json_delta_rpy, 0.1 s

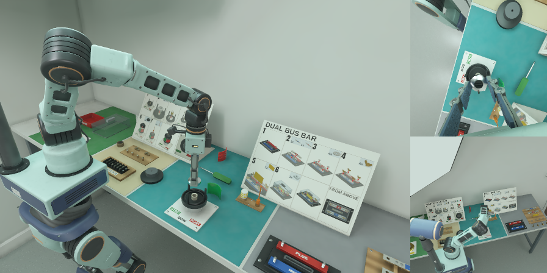R 239 -378 151, 0 1 -100, 87 50 0, 43. Base. Camera -368 -750 712, 76 42 -49, 51 -86 4

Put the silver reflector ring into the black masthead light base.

{"arm": {"position": {"x": -0.1, "y": -0.7, "z": -4.1}, "grip": 0.27}}
